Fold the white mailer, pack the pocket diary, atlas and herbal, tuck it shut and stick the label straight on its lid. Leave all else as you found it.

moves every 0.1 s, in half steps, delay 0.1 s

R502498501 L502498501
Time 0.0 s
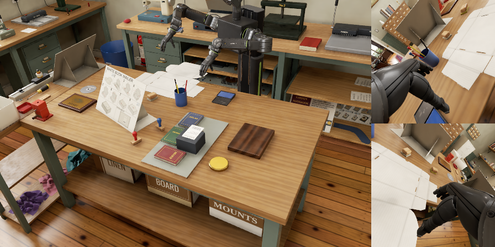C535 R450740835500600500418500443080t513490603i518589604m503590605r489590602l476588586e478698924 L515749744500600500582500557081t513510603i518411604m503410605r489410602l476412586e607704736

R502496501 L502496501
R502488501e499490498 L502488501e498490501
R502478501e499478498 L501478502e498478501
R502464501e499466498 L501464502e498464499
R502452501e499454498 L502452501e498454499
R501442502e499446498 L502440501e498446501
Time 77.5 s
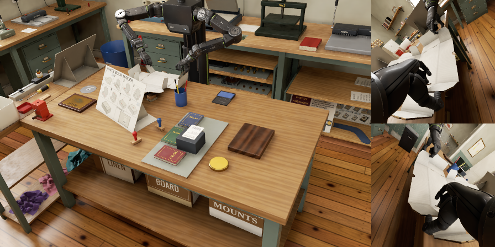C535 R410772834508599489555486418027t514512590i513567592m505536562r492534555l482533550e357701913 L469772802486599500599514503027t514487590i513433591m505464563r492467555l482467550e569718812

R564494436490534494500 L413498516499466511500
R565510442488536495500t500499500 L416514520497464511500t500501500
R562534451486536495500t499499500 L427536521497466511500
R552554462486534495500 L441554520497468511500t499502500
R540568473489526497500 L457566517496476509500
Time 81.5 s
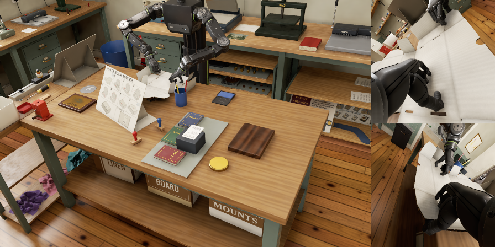C535 R425782825507599488551486415028t513511590i513567591m505536562r492534555l482533550e363715901 L461785779500600499599500486028t513488590i513432591m505464563r492467555l482467550e549728805

R529436459500516500500 Lt499501501
R537442451498524499500 Li499499502
R547456444495528497500 Lt499502501
R555470442493530496500e536538449
R560490443491532496500e548552446
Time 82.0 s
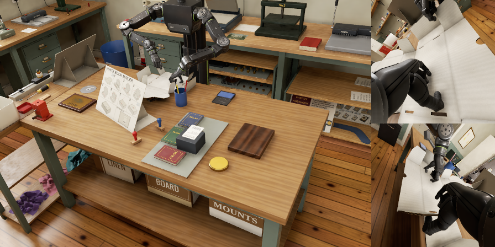C535 R432772816506599485538484409028t513511590i513568591m505536562r492534555l482533550e367718894 L460785779500600499599500486028t513489591i513433591m505464563r492467555l482467550e549729805

R562510444489534497500e557562448
R556534454489532497500e562576461 Lt498501500
R548552463489530497500e561580474 Li499497502
R539564473491522498500
R528566480
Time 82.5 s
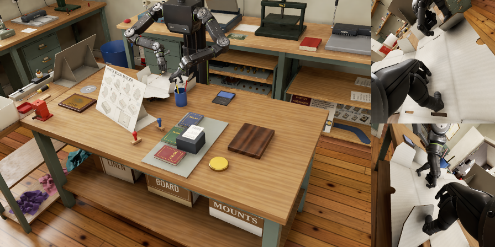C535 R442778806505597478519477404028t513511590i513568591m505536562r492534555l482533550e377731886 L460785779500600499599500486028t513489590i513433591m505464563r492467555l482467550e549729805

R518550489
R509530494498502501500
Li499496502
R501510498 L502516501502502499500
R494488502500498500500
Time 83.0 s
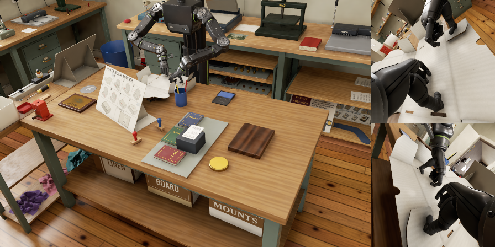C535 R444782805504597476516476404027t511512590i513568591m505536562r492534555l482533550e381735885 L460785779500600499599500486028t513489590i513433591m505464563r492467555l482467550e549729805

R484462508502494499500t502499501 Li499496502
R466438521506484500500
R449422536509474502500e432410524 Li499496502
R436422548509470504500e423398539
R433424551509472502500e428398548
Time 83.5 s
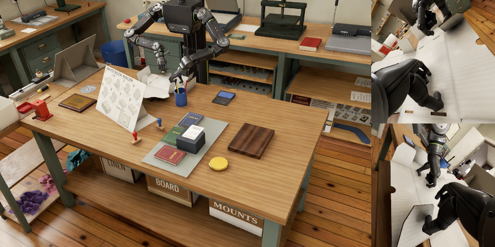C535 R438772810505598480527480406028t513511591i513568591m505536562r492534555l482533550e372724889 L461785779500600500599500485028t513489590i513433591m505464563r492467555l482467550e549729805

R445426541507480502500 Li499496503
R463432526504488501500
R481450513 Li499495503
R493470506
hold
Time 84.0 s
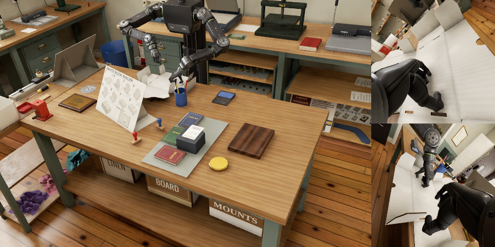C535 R430760815506598483535482408028t513511591i513568591m505536562r492534555l482533550e364712894 L460785779500600500599500485028t513489590i513433591m505464563r492467555l482467550e549729805

R500496500
hold
Li498494502
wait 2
R499502498
Lt498502501
hold
Li498493502
hold
Lt498503500
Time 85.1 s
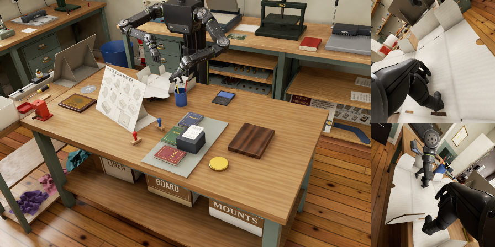C535 R430760815506598484535483408028t513511591i513568591m505536562r492534555l482533550e364712894 L461785779500600500599500485028t513488591i513432591m505464563r492467555l482467550e549729805

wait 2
R499494498 L502506501
R500486500 L502492501
R500478500 L502464501
R501472502 L501434502
R501468504 L501402502t501499500i500501500
R502466506 L501384504t502498500i501505499e512454484
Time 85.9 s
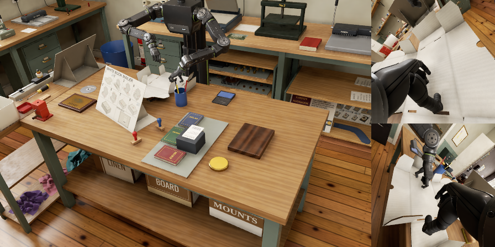C535 R430757814506599484535483408028t513511591i513568591m505536562r492534555l482533550e364710894 L461780779500600500599500485034t511491591i512426593m505464563r492467555l482467550e550726804

R501468504 L501378504i501506498e510450483
R501472502 L501378502
R500476500 L499396502
R501482502 L501416502
R501486502 L501446504
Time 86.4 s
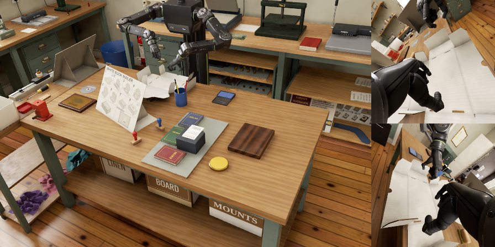C535 R430751815506598484535483408028t513511591i513568591m505536562r492534555l482533550e363706894 L461757779500600500599500485029t513489591i513432591m505464563r492467555l482467550e552717801

hold
hold
hold
hold
hold
hold
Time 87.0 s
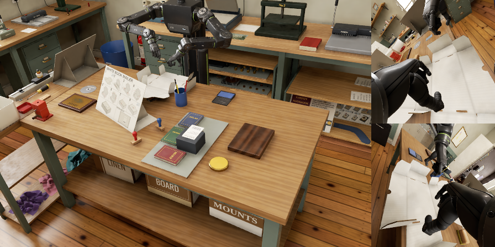C535 R430750815506598484535483408028t513511591i513568591m505536562r492534555l482533550e363706894 L461752779500600500599500485029t513489591i513432591m505464563r492467555l482467550e552716801

hold
R500500506
hold
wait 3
B501504499
B503514494
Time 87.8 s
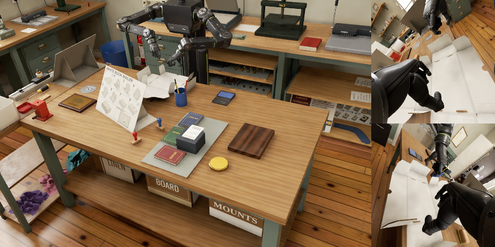C535 R430750815506598484535483408028t513511591i513568591m505536562r492534555l482533550e363706894 L461752779500600500599500485029t513489591i513432591m505464563r492467555l482467550e552716800

B506529488
L505502497 B509542482
B511551479
B512554478
B511551479
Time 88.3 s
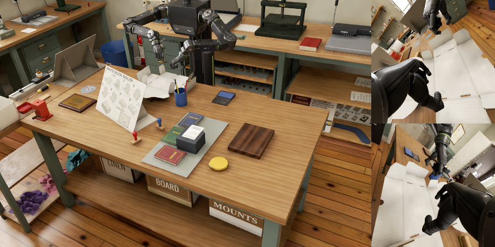C535 R440750802505599484529483406028t513511591i513568591m505536562r492534555l482533550e378706886 L469753765500600500598500479029t513489591i513432591m505464563r492467555l482467550e560716781

B509543482
B507531487
B504515493
hold
hold
